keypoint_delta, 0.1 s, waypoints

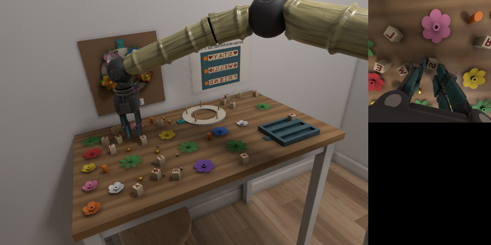R -230 416 760, 0 100 0, 100 0 0, 28. Base. Camera 1235, -4 46 89, 100 9 0

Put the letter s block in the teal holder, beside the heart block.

R500504501500501499500501499 B500500500
